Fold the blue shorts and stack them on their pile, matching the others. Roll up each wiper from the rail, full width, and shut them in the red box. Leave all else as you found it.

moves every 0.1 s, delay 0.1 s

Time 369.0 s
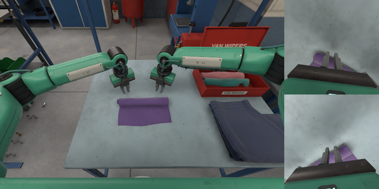C550 R526636371493600499585506448016e608559327 L480637370508600499585494552016e395583324 E500550

R501499501499519503500 L499499501499481498500
R501499501499519503500 L500499501499481497500
R500499501499519502500 L500499500499481497500
R499499500498519501500e498499501 L500499500498481498500
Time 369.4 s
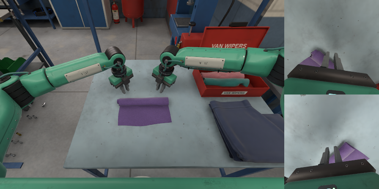C550 R526636372489599500567507426016e610560326 L480637370511599500567492574016e393584323 E500550

R499499500497519501500 L500499500497481498500e503507499
R499499501497519502500 L501500500497481498500
R499501501498518502500 L502501500497481498500
R498500501498518502500 L503499501498480498500
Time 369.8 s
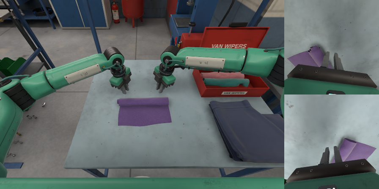C550 R526637373486599499544505411016e611560325 L480638371514599500543494590016e394587322 E500550

R497500500497518501500 L503499500498480498500
R497501500497519501500 L502500500497481498500
R496501500497519502500 L503501500497481498500
R496501500498518502500 L504501500497482498500
